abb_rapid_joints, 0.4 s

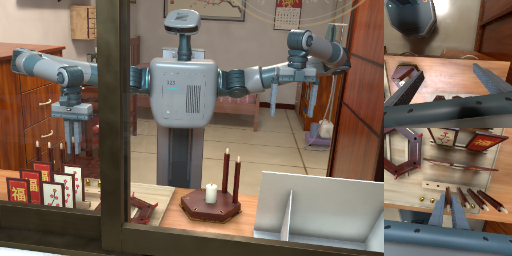R joints 122 67 -116 118 -78 87 60, 494 -394 175, 0 0 -100, -20 -98 0, 17. L joints 132 65 -105 115 -64 103 -129, 463 377 322, 0 0 -100, 0 100 0, 128. Torso joints 640. Base. Camera 1818 -69 655, -96 6 -28, 5 100 4
T_ROB_R: MoveAbsJ [121.5,67.2,-116.2,118.3,-78.1,87.1,59.6], vmax, fine, tool0;
T_ROB_R: g_MoveTo 16.7;
T_ROB_L: MoveAbsJ [132.0,64.5,-105.2,115.3,-64.1,103.2,-128.6], vmax, fine, tool0;
T_ROB_L: g_MoveTo 128.0;
Set_torso [640.2];
Set_base [0.0,0.0,0.0];

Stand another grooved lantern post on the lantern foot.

T_ROB_R: MoveAbsJ [119.9,55.3,-112.4,115.9,-73.8,85.3,52.5], vmax, fine, tool0;
T_ROB_R: g_MoveTo 0.0;
T_ROB_L: MoveAbsJ [132.0,64.5,-105.2,115.2,-64.1,103.2,-128.7], vmax, fine, tool0;
Set_base [-0.2,0.0,0.0];
